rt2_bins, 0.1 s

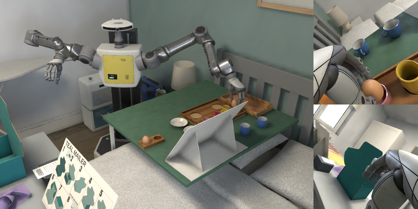R 497 -302 262, 58 -1 -81, 81 -2 58, 69, tips 12 8 134, 25 94 136, 7 93 135, -11 94 131. L 357 789 91, -1 0 -100, -68 -73 0, 28, tips 14 -25 134, 26 -71 136, 7 -69 135, -11 -46 62. Base. Camera 2108 469 978, -88 -9 -47, -10 100 -1

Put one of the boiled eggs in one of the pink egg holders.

0 128 128 128 128 128 128 85 128 128 128 128 128 128 128 128 128 128 128 128 128 128 127 128 128 128 222 128 128 128 128 128 128 128 128 128 128 128 128 128 128 128
